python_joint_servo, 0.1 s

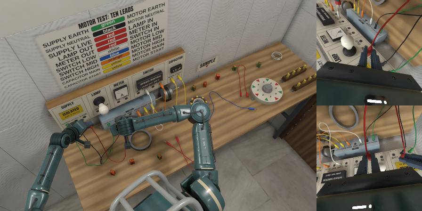R joints 117 37 -98 106 79 -85 78, 528 -148 265, 56 -11 -82, 16 99 -1, 12. L joints 104 20 -97 69 116 -44 44, 629 -37 251, 36 -67 -65, 13 72 -68, 12. Torso joints 366. Base. Camera -45 74 1288, 44 -35 -83, -63 -78 -1
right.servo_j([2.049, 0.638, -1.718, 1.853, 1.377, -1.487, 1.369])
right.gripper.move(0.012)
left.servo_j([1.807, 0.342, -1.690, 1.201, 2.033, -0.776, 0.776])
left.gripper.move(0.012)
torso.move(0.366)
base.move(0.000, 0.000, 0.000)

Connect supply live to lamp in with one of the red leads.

right.servo_j([2.017, 0.615, -1.751, 1.869, 1.337, -1.454, 1.423])
right.gripper.move(0.000)
left.servo_j([1.671, 0.239, -1.623, 1.037, 2.083, -0.704, 0.660])
left.gripper.move(0.000)
torso.move(0.365)
